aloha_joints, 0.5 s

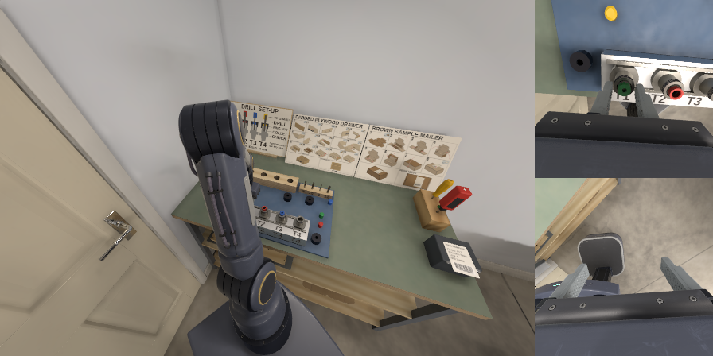R joints 9 4 14 94 -21 85 8, 391 -278 1197, 0 0 -100, 0 -100 0, 110. L joints 24 9 -36 116 -8 40 -18, 228 495 977, 0 0 -100, 57 -82 0, 34. Torso joints 581. Base. Head 54 45. Camera 20 66 1597, 42 57 -71, 80 -59 0
[0.413, 0.149, -0.626, 2.025, -0.144, 0.701, -0.312, 0.31, 0.149, 0.066, 0.242, 1.635, -0.365, 1.483, 0.133, 1.00, 0.581, 0.000, 0.000, 0.000, 0.934, 0.784]

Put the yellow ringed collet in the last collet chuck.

[0.435, 0.197, -0.618, 1.821, -0.085, 0.861, -0.369, 0.31, 0.148, 0.066, 0.242, 1.635, -0.365, 1.484, 0.133, 1.00, 0.581, 0.000, 0.000, 0.000, 0.932, 0.783]
